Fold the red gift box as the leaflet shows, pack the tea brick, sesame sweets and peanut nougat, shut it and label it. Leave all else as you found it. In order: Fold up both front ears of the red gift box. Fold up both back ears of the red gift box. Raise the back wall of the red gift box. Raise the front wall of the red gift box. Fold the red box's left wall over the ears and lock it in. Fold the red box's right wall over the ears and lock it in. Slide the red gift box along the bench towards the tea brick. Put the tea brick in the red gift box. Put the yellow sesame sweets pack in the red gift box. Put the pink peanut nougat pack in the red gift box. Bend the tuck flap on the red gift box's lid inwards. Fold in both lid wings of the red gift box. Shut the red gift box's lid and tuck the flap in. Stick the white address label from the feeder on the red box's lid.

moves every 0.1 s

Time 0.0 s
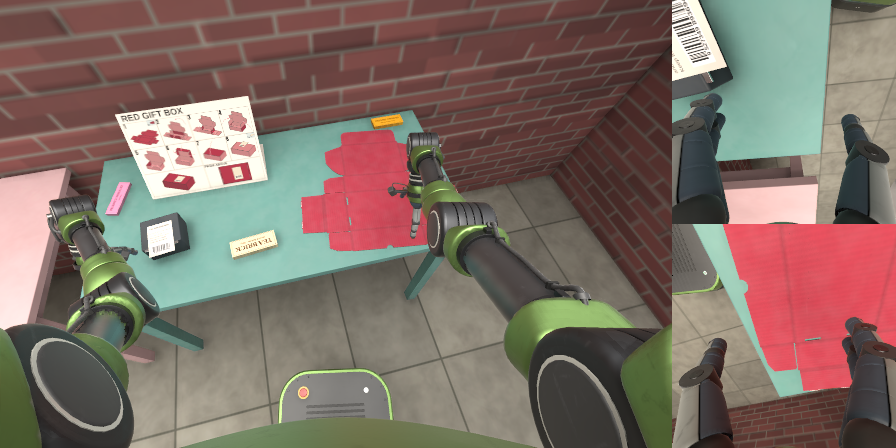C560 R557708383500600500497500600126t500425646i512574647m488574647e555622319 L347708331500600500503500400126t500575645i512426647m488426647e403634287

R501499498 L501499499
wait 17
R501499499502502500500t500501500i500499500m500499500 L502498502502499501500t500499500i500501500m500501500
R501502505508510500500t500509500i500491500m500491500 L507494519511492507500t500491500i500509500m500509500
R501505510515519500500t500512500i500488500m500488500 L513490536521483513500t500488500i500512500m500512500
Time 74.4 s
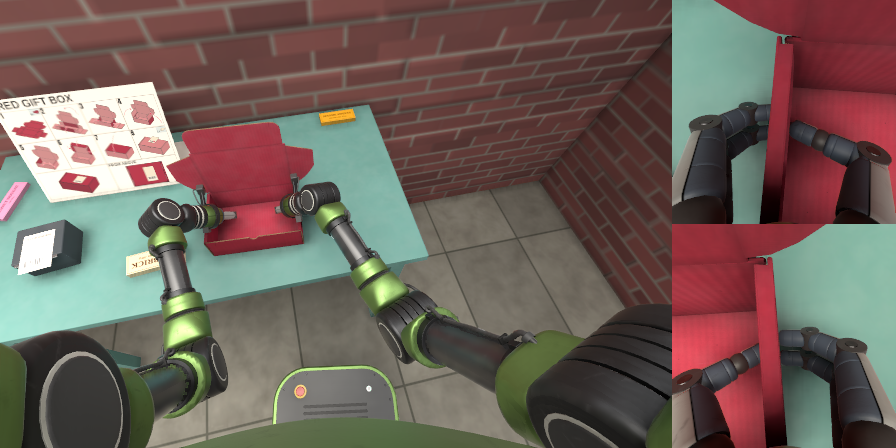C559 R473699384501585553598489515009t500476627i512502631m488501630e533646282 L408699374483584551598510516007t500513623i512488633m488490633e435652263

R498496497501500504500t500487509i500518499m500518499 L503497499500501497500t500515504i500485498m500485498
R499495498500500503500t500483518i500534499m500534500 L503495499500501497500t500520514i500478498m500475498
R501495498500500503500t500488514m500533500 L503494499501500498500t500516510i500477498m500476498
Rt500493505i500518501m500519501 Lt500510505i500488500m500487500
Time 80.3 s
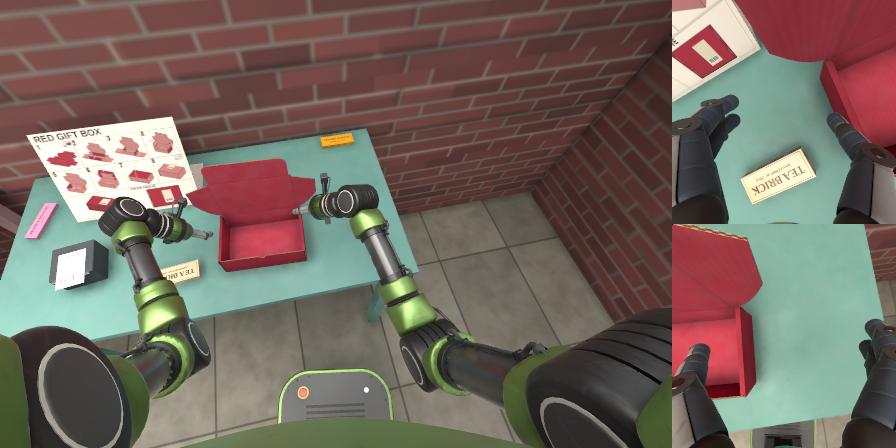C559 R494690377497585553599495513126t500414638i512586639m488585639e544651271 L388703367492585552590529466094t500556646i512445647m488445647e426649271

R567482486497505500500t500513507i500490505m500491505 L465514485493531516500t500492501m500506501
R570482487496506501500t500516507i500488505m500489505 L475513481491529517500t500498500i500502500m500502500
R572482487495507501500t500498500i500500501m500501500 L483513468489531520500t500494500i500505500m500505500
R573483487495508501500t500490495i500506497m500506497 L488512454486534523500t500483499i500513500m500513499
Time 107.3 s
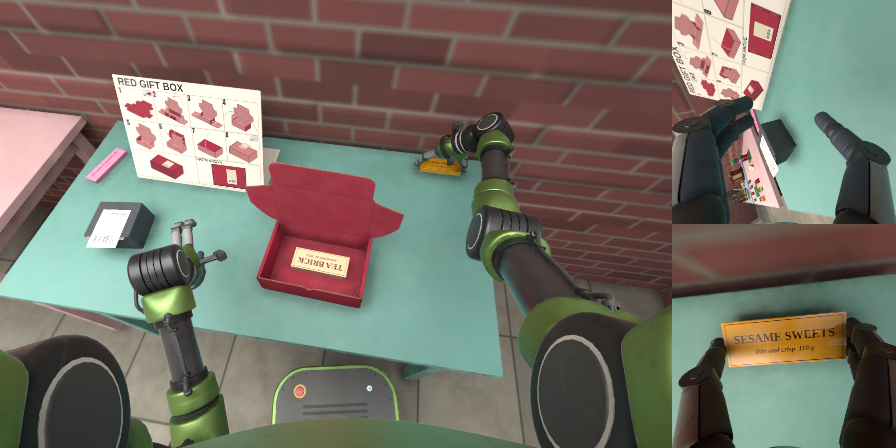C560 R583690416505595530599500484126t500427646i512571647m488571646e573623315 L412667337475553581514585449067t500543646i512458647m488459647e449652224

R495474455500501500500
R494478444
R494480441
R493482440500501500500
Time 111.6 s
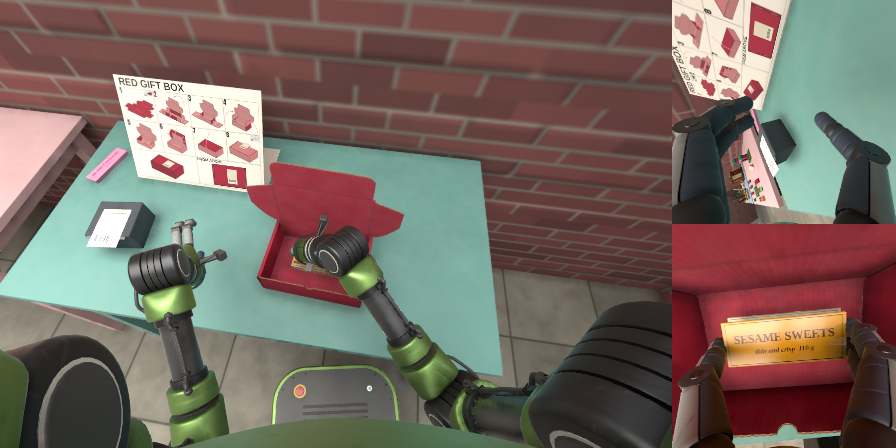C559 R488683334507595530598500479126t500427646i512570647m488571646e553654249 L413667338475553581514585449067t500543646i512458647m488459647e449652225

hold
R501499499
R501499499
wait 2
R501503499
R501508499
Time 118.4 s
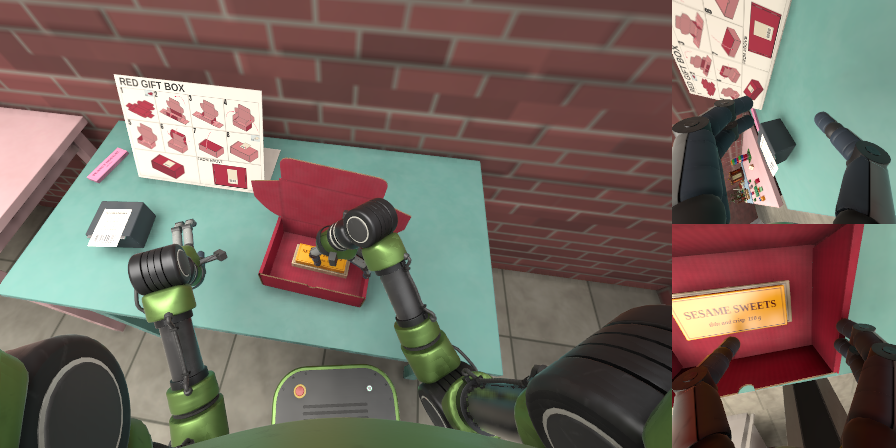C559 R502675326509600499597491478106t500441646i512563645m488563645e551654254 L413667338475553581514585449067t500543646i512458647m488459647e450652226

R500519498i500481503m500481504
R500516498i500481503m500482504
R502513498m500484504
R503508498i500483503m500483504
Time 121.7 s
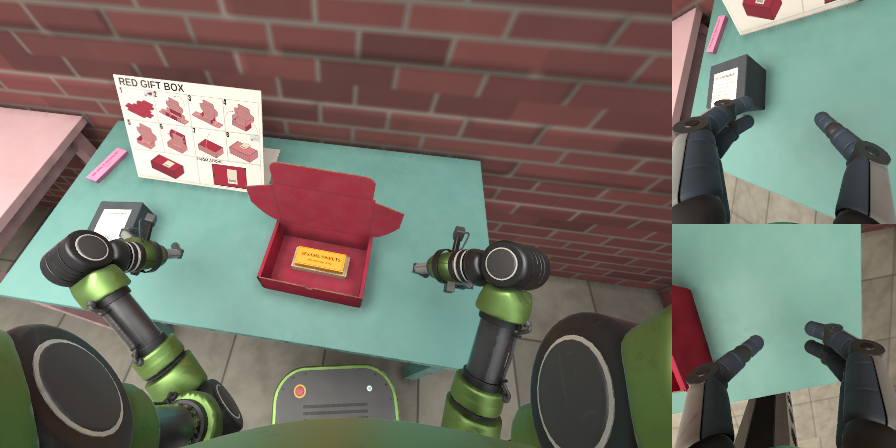C559 R557666314513597522597493476045t500469645i512531646m488530646e545651225 L390666337469572562588546490067t500543646i512458647m488459647e442654246

R569501510509505497500 L478498499501481481500
R570500513509506498500i500501500 L478498499501480481500
R572501515509507499500 L478498499501480480500
R573500516510507499500 L479498499501481481500
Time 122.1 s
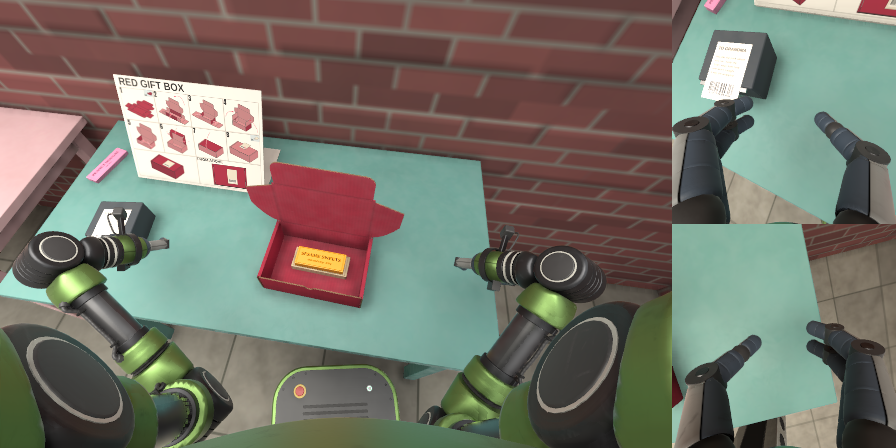C559 R581666318516594531595494469050t500466646i512533647m488533646e543653237 L382665337473579555596524512067t500543646i512458647m488459647e436654251

R574500516510507499500 L485498499501487487500
R574500516510507499500
R574500516510508499500
R569500515510507500500 L500499498500500500500
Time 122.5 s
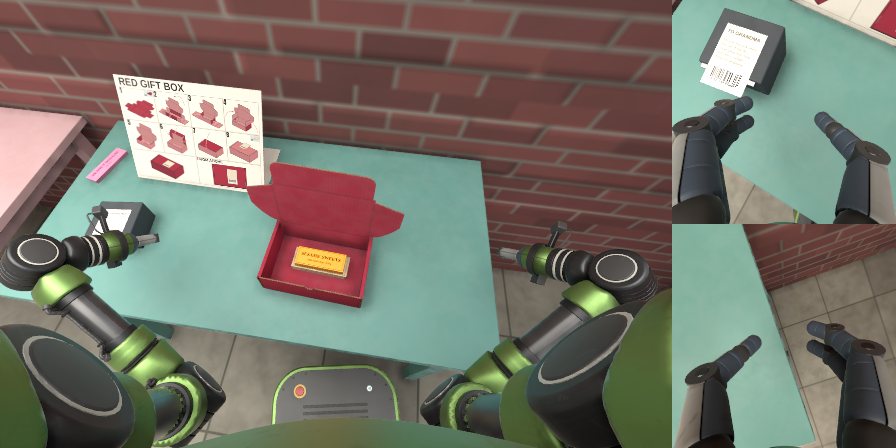C559 R610666325520589542592499460050t500466646i512533647m488533646e553654248 L378665337477582552596510527067t500543646i512458647m488459647e433654253

R548500510507505500500
R525499505
hold
hold
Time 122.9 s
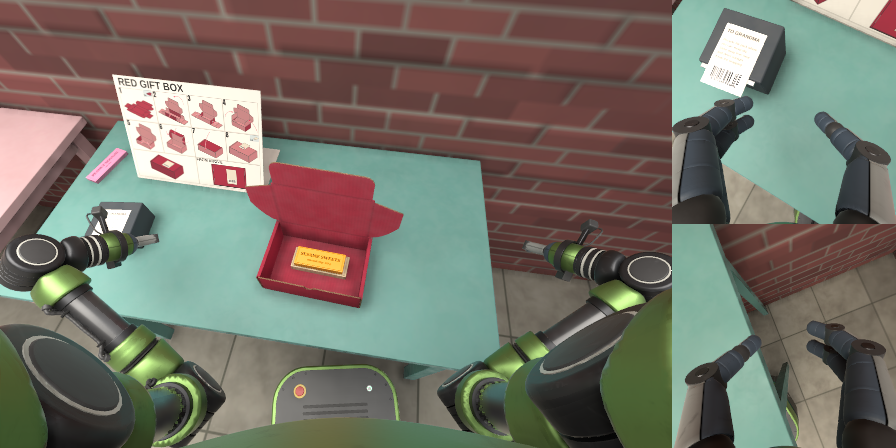C559 R622666328521586546590502456050t500466646i512533647m488533646e559654253 L377665337477582552596510526067t500543646i512458647m488459647e433654253

hold
hold
R500500499
B500502499
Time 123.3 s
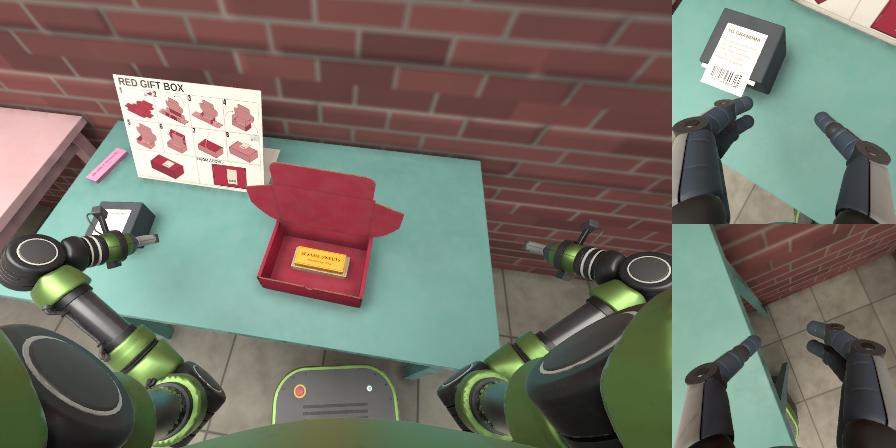C559 R622666328522586546590501456050t500466646i512533647m488533646e559654253 L377665337477582552596510526067t500543646i512458647m488459647e433654253

B500508497
B501517493
B501526489
B501534486
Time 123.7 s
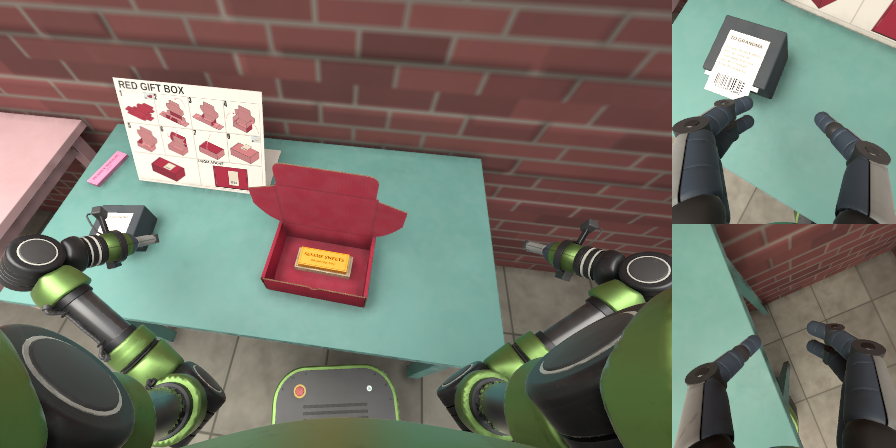C559 R621667328521586546590502456050t500466646i512533647m488533646e557654253 L377665337477582552596510526067t500543646i512458647m488459647e431654253

B501542483
B502549480
B503555477
B503559475
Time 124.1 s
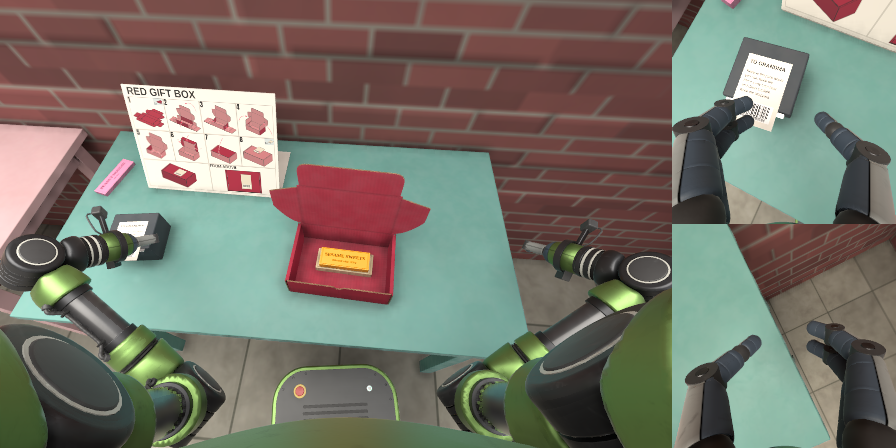C559 R621666328521586546590501456050t500466646i512533647m488533646e558654253 L377665337477582552596510526067t500543646i512458647m488459647e432654253

B503563473
B503566472
B504568472
B504569472
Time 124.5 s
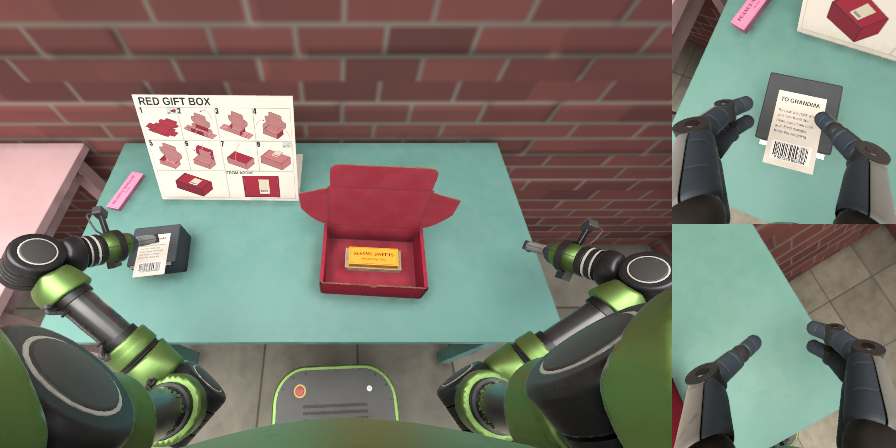C559 R622666328521586546590501456050t500466646i512533647m488533646e555654252 L377665337477582552596510526067t500543646i512458647m488459647e429654254

B504569471
B503567472
B503563473
B503559475
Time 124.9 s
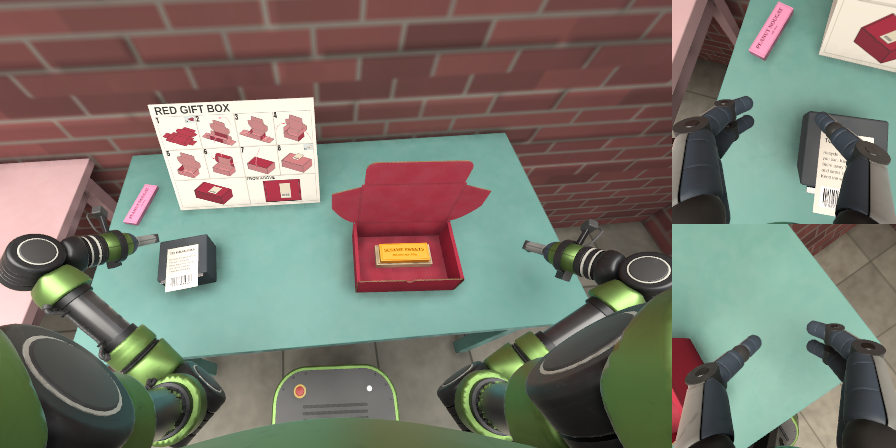C559 R622666328522586546590501456050t500466646i512533647m488533646e560654253 L378665337477582552596510526067t500543646i512458647m488459647e434654253

B503554477
B502548480
B501541483
B501534486
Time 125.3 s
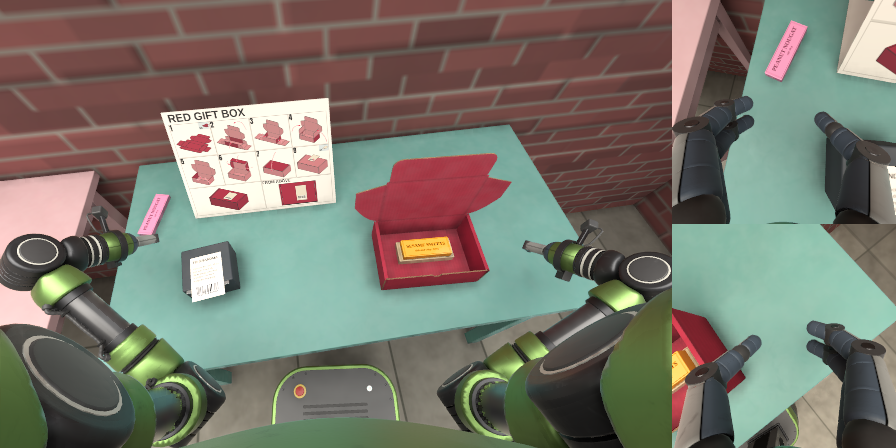C559 R622666328522586546590501456050t500466646i512533647m488533646e560654252 L378665337477582552596510526067t500543646i512458647m488459647e434654253

B501526489
B501517493
B500508497
hold
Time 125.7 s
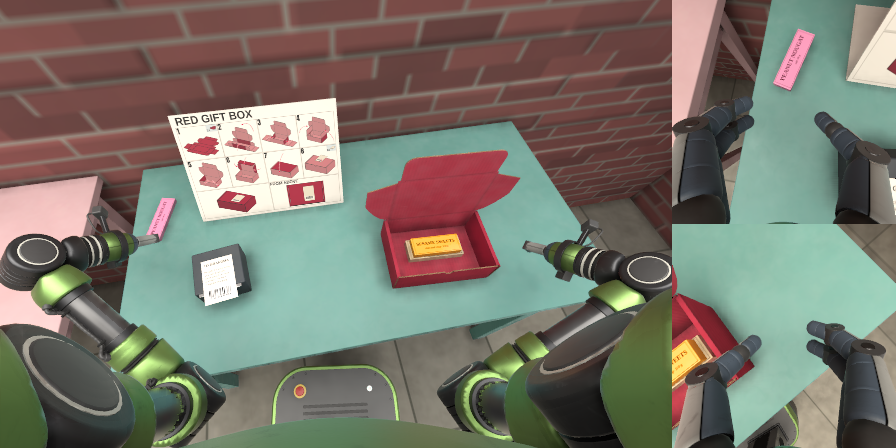C559 R623666328522586546590501456050t500466646i512533647m488533646e560654253 L378665337477582552596510526067t500543646i512458647m488459647e434654253

hold
hold
hold
hold
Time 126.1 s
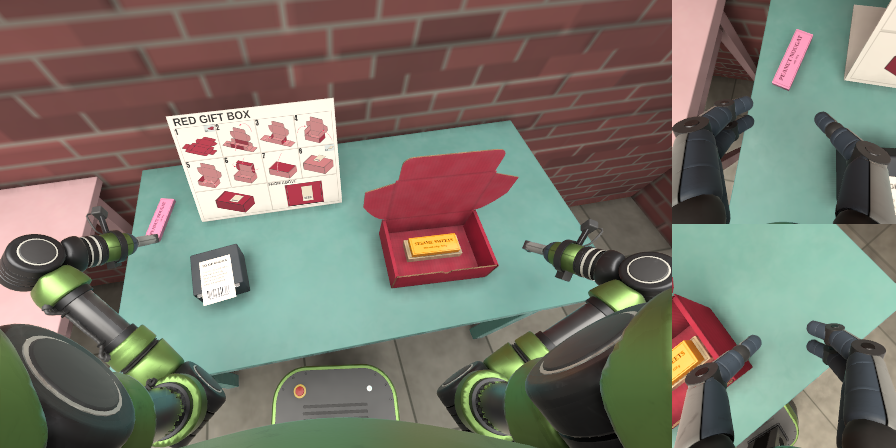C559 R622666328521586546590501456050t500466646i512533647m488533646e559654253 L377665337477582552596510526067t500543646i512458647m488459647e433654253

L496508513495502499500
L494516527489505498500t500496500i500503500m500503500
L493522537485507497500t500497500
L492524540484507497500t500496500i500503500
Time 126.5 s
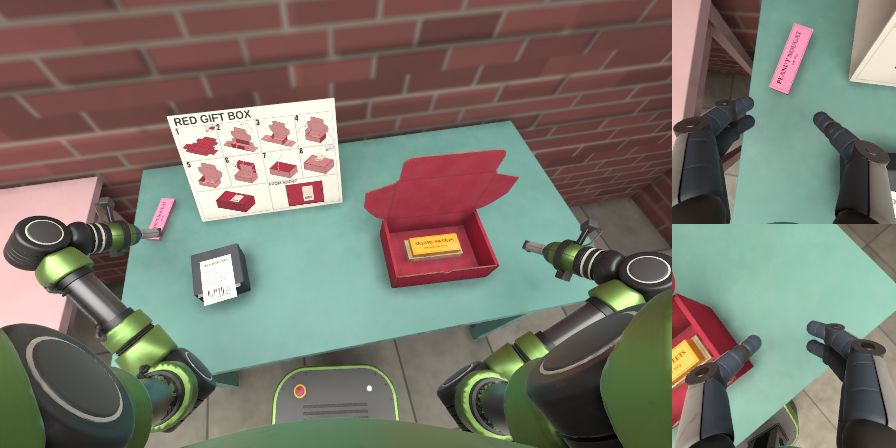C559 R622666328522586546590501456050t500466646i512533647m488533646e559654253 L376670344481588545597511521064t500541646i512460647m488460647e427652260

L492524540485506497500t500491499i500508499m500507499
L492524539486506497500t500497500i500502500m500502500
L492524539486506497500t500501500i500500501m500499500
L491524540485507497500i500497500m500498500
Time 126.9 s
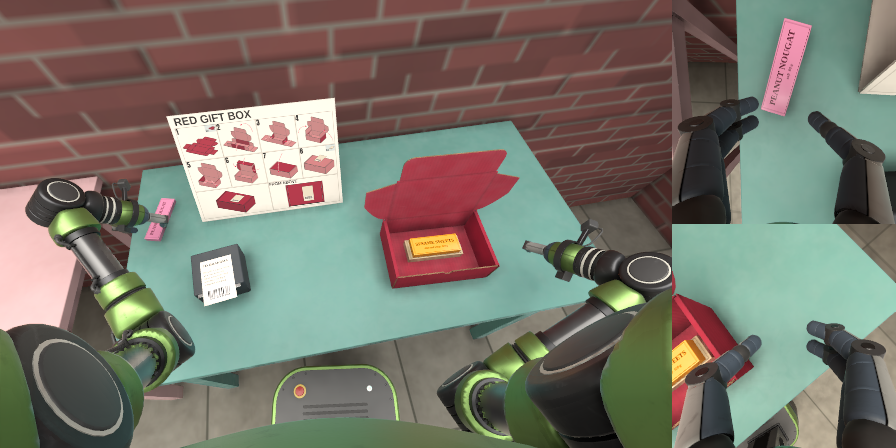C559 R622666328522586546590501456050t500466646i512533647m488533646e559654252 L373679357487595529599510512056t500537645i512464647m488464647e417646275

L491524541483508496500i500498500
L492522538482508496500t500501500
L496515526487506497500
hold
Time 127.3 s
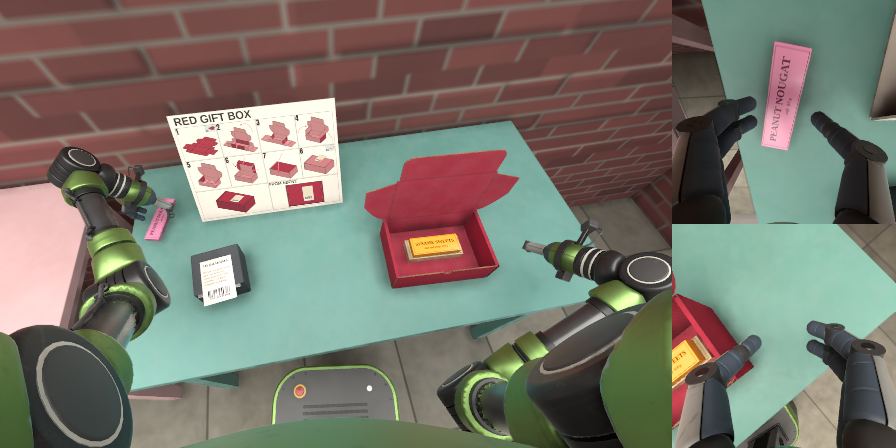C559 R622666327522586546590501456050t500466646i512533647m488533646e559654252 L371686369493599512600507502060t500539645i512462647m488462646e407632294

hold
hold
hold
hold
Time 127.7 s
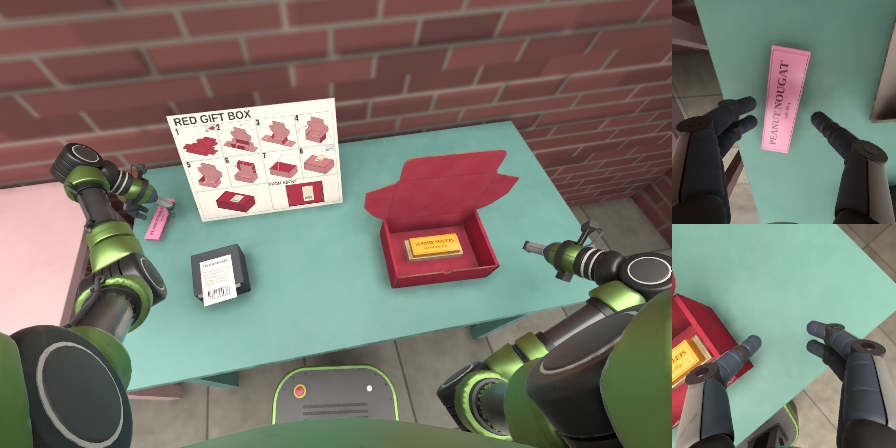C559 R622666327522586546590501456050t500466646i512533647m488533646e559654252 L371687371494599509600506500060t500539645i512462647m488462646e406631296

hold
hold
L501500500
hold
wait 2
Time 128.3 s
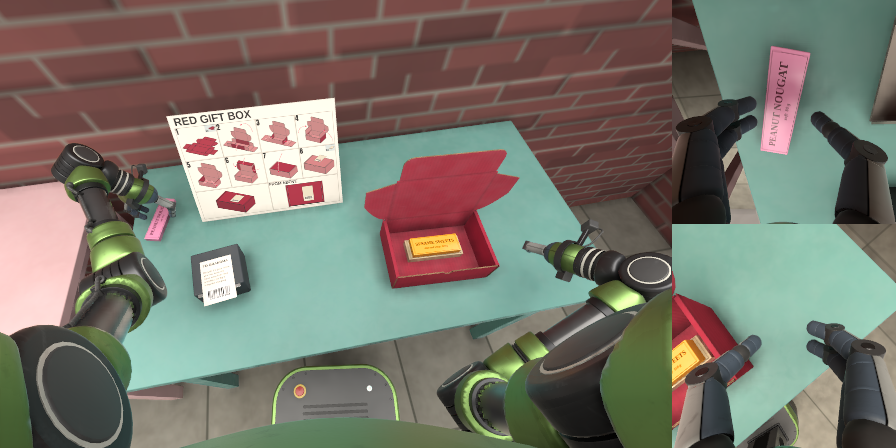C559 R622666327522586546590501456050t500466646i512533647m488533646e559654252 L371688371494599509600506500060t500539645i512462647m488462646e406631296

L499506501495504497500
L498512501491507494500
L499515501491506494500
L500515500
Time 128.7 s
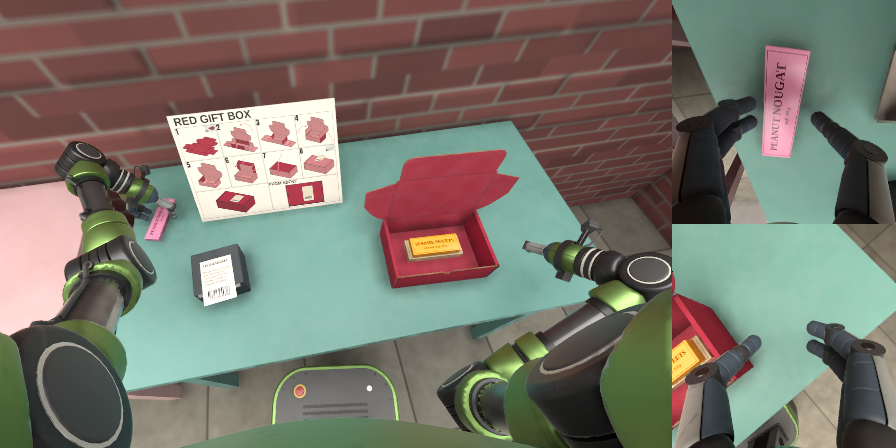C559 R622666327522586546590501456050t500466646i512533647m488533646e559654252 L370691372499600501600501494060t500539645i512462647m488462646e402623302

L501510499
L501504498500501500500
L501502498t500496500i500504500m500504500
Lt500495500i500505500m500505500
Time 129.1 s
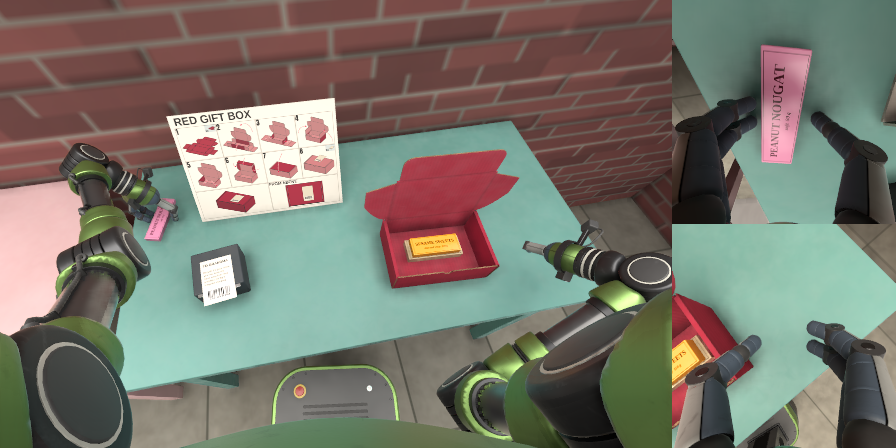C559 R622666327522586546590501456050t500466646i512533647m488533646e559654252 L370694372500600500600500493059t500539645i512462646m488462646e401621304

hold
Lt500495500i500505500m500505500
Lt500495500i500505500m500505500
Lt500495500
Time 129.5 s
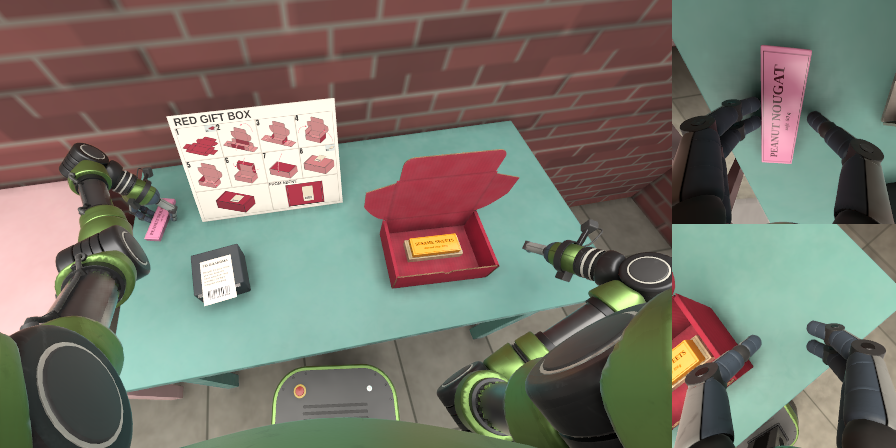C559 R622666328522586546590501456050t500466646i512533647m488533646e559654252 L370693372500600500600500493050t500534646i512467646m488468646e401621304

Lt500495500i500505500m500505500
Lt500495500i500505500
Lt500495500m500505500
Lt500495500i500505500m500505500
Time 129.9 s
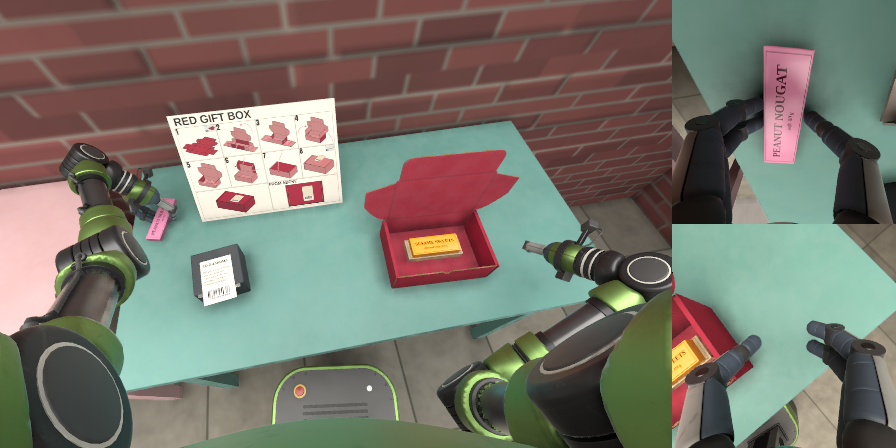C559 R622666328522586546590501456050t500466646i512533647m488533646e559654252 L370693372500600500600500493043t500531646i512470646m488471646e401621304

Lt500495500i500505500
Lt500495500m500505500
Lt500499500i500501500
Lt500497499i500501500m500501500
Lt500492498i500505499m500504499
Lt500488497i500507498m500507498
Lt500488497i500508498
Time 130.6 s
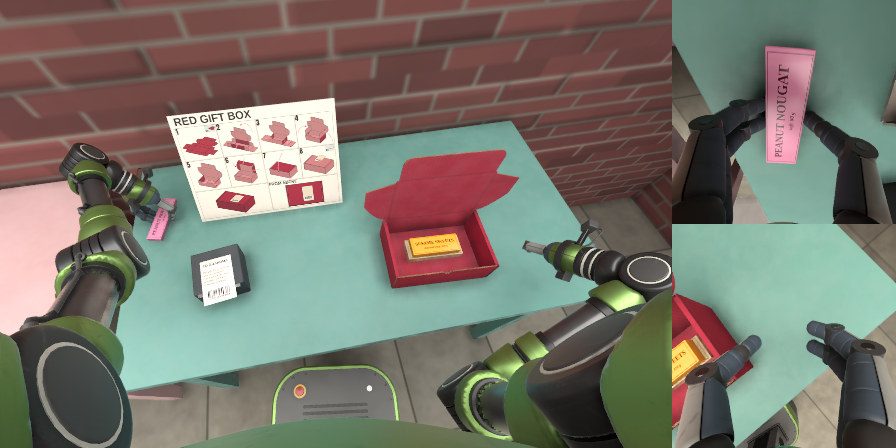C559 R622666328522586546590501456050t500466646i512533647m488533646e559654252 L370693372500600500600500493037t500528645i512473646m488474646e401621304

Li500508498m500508498
hold
hold
L500488498504496502500
L501474498509493504500
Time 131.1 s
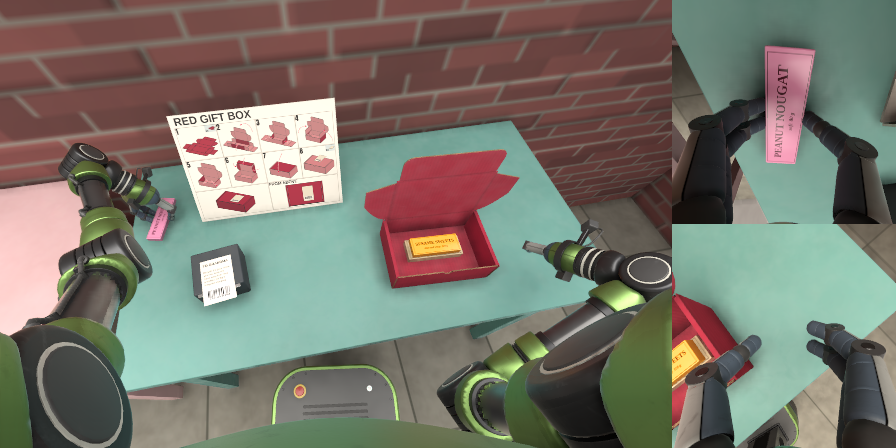C559 R622666327522586546590501456050t500466646i512533647m488533646e559654252 L370693372500600501600500494036t500528645i512474646m488474646e402622303

L502457496514488507500
L506448493518485507500
L515448486519483506500
L526453479518483503500
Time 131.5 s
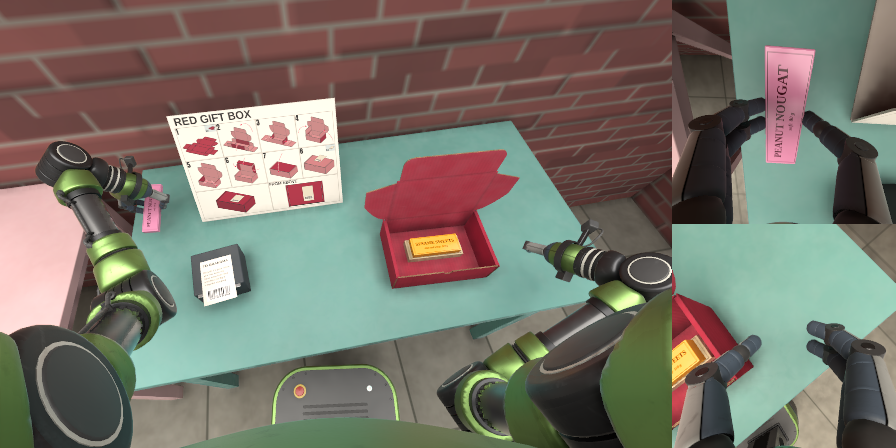C559 R622666327522586546590501456050t500466646i512533647m488533646e559654252 L373675370489597521599508513036t500528645i512474646m488474646e410637289

L539461471514485499500
L547467465511487495500
L551472463508488493500
L551475463507489492500
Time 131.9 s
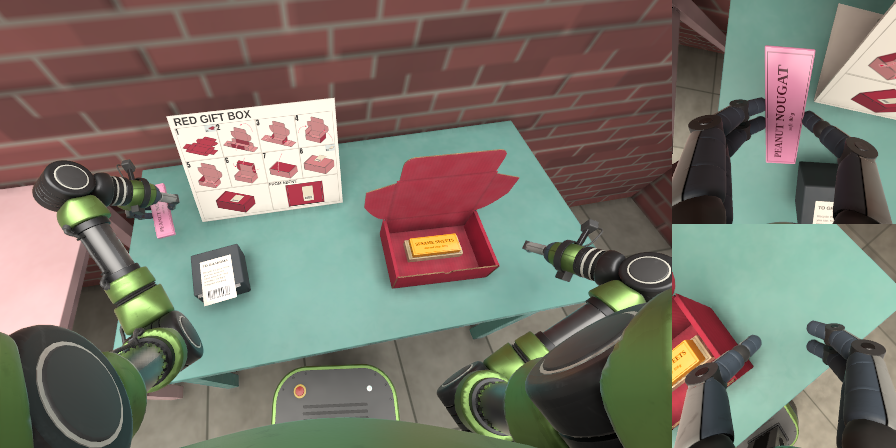C559 R622666327522586546590501456050t500466646i512533647m488533646e559654252 L388664359489594532595501530036t500528645i512474646m488474646e422647274

L549478466506491493500
L548480469504493493500
L549482472503495494500
L551484474501496495500
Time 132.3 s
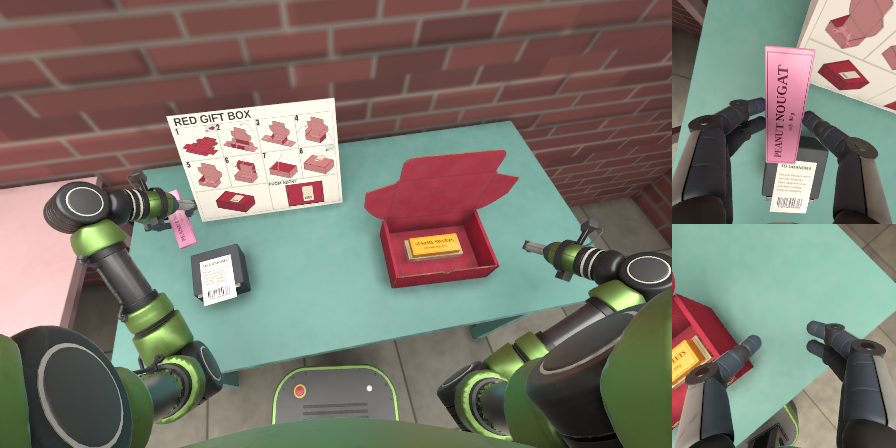C559 R622666328522586546590501456050t500466646i512533647m488533646e559654253 L403658349493593536592493537036t500528645i512474646m488474646e431652261

L554486476500498496500
L557487477499499497500
L560488478498501497500
L563488479497503498500
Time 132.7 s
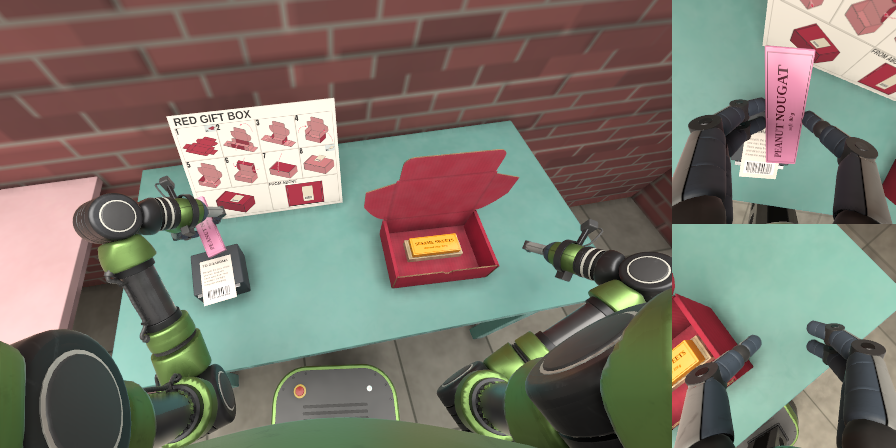C559 R622666328522586546590501456050t500466646i512533647m488533646e559654253 L426653341496594535592490539036t500528645i512474646m488474646e439654252

L567490481495505498500
L570491483494506499500
L573493485492508499500
L576494486491509500500
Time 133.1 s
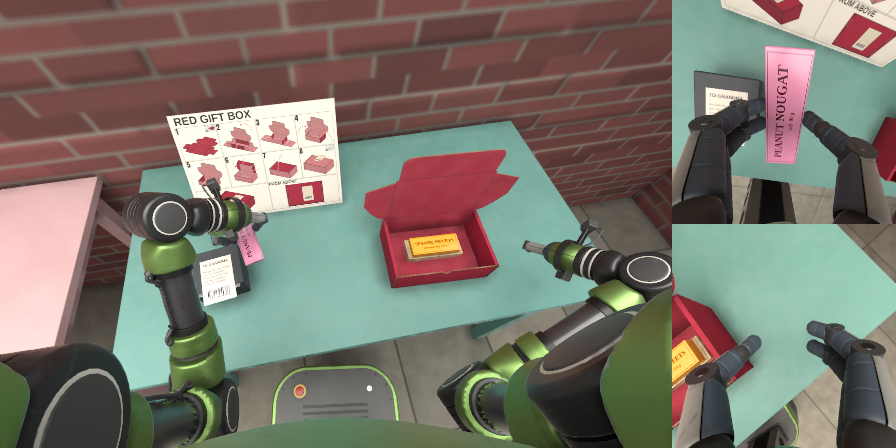C559 R622666328522586546590501456050t500466646i512533647m488533646e559654253 L450650335498596528594492533036t500528645i512474646m488474646e442654249

L577496487491511500500
L576497489491512501500
L575498491492514501500
L573499493493515502500
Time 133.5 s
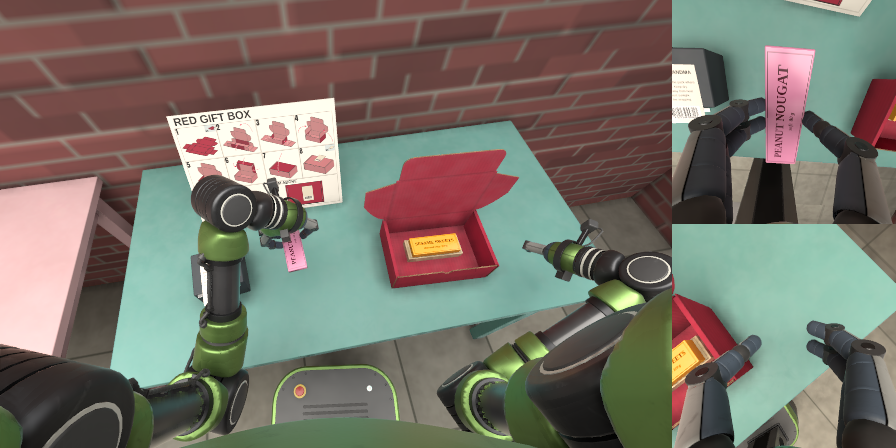C559 R622666328522586546590501456050t500466646i512533647m488533646e559654253 L474649331499598519598496522036t500528645i512474646m488474646e444654255

L572501495495518503500
L570502497497519503500
L568503499498521503500
L565505501500523503500
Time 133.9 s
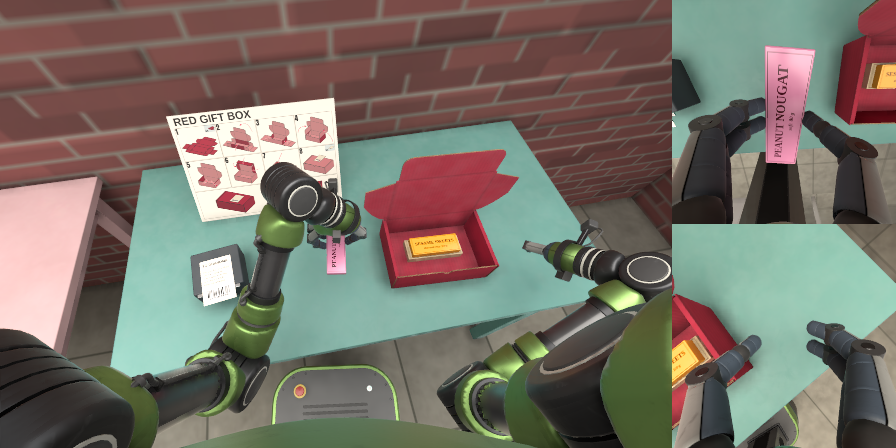C559 R622666328522586546590501456050t500466646i512533647m488533646e559654252 L498650330498599514600502500036t500528645i512474646m488474646e452652264

L563506503501525503500
L561508504503527504500
L559509506504529504500
L557510508506530504500
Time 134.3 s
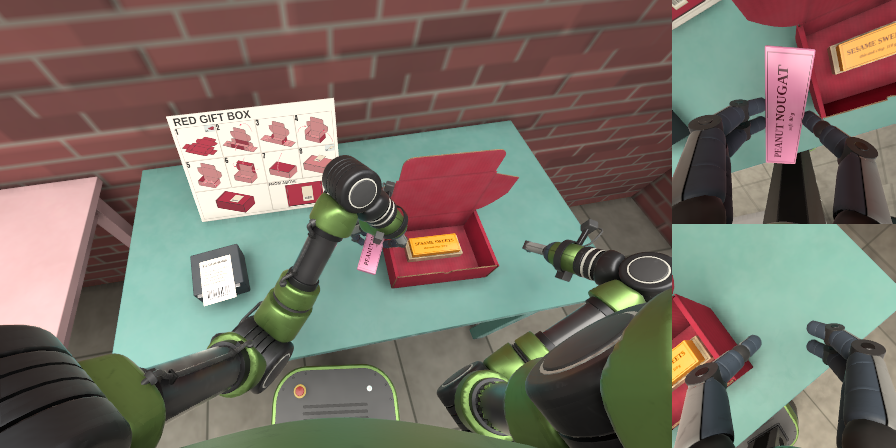C559 R622666328522586546590501456050t500466646i512533647m488533646e559654252 L522654331498598518593508465036t500528645i512474646m488474646e462648272

L556512510507533504500
L556513512509535504500
L557515513510538504500
L558516514511540505500
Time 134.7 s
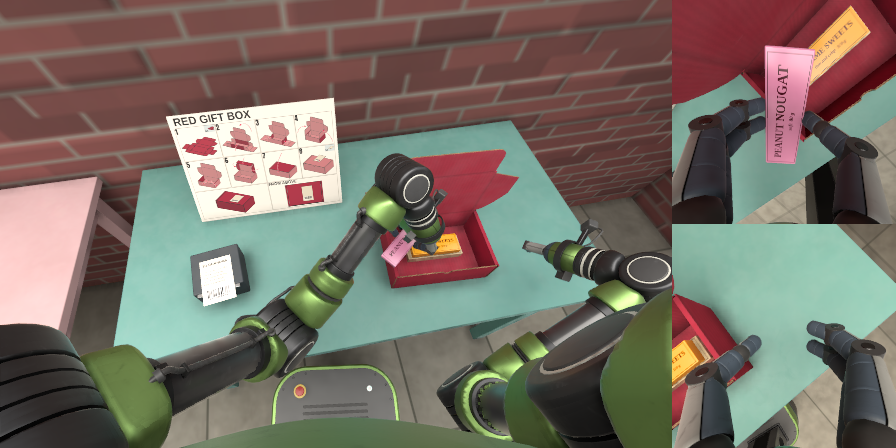C559 R622666328522586546590501456050t500466646i512533647m488533646e558654252 L542659336502596528570519431036t500528645i512474646m488474646e474643277

L558518514510541505500
L556520514508541506500
L546526513501536508500
L533532510493529511500
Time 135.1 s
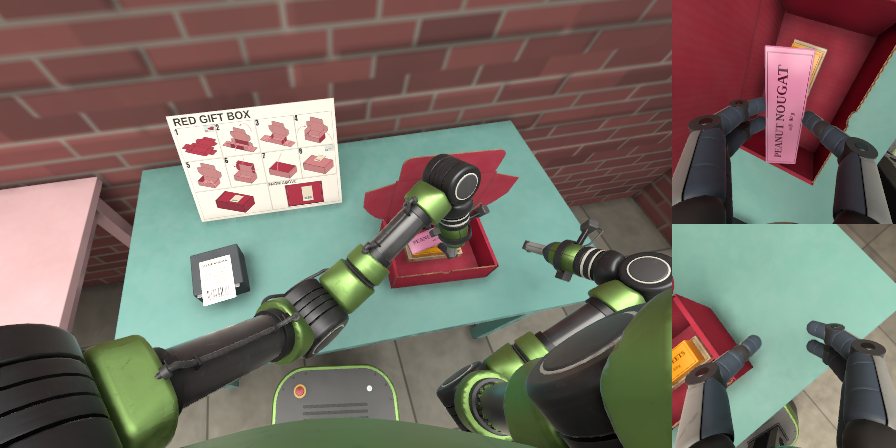C559 R621666328522586546590501456050t500466646i512533647m488533646e558654252 L561667341508595532530528409036t500528645i512474646m488474646e487633284

L517536507486520512500
L507536504484513512500
L500531501487507508500
L498525499t500493499i500506499m500506499
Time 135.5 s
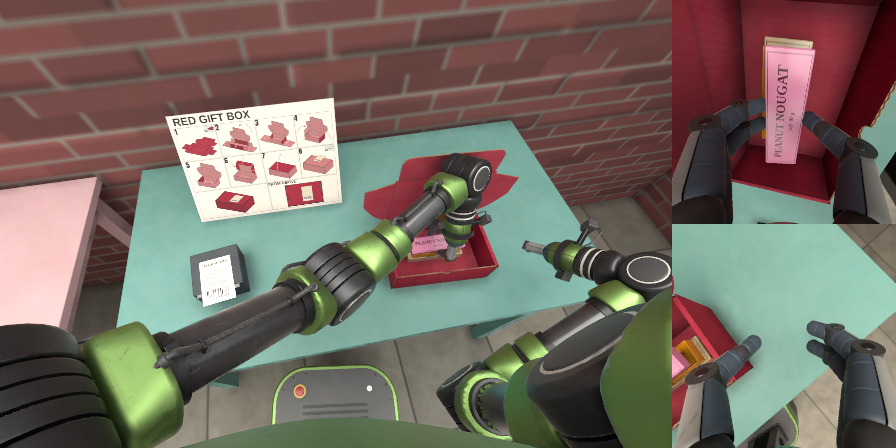C560 R621666327522586546590501456050t500466646i512533647m488533646e558654252 L564678342499599516513516402036t500528645i512474646m488474646e497619293

L497515498497501501500t500498500i500502500m500502500
Lt500501500i500499500m500499500
Lt500502500i500498500m500498500
Lt500503500i500497500m500497500
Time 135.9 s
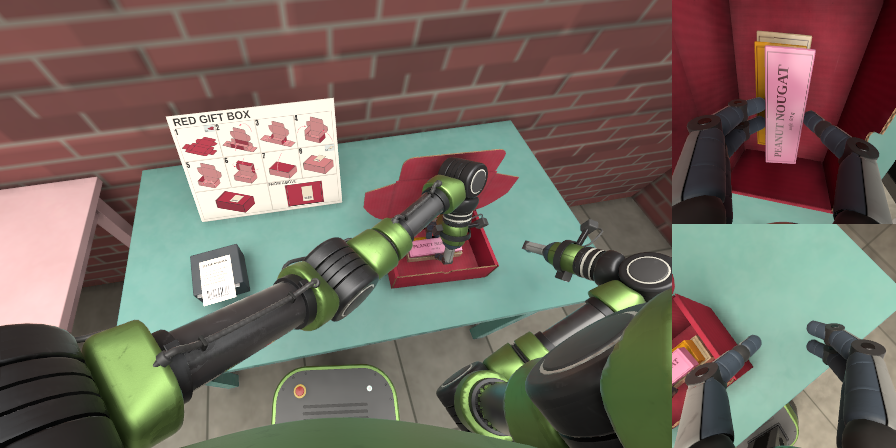C559 R621666327522586546590501456050t500466646i512533647m488533646e558654252 L564682342498599513512513402041t500530645i512472646m488472646e498617295

Lt500504500i500496500m500496500
Lt500504500i500496500m500495500
hold
Li500498500
hold
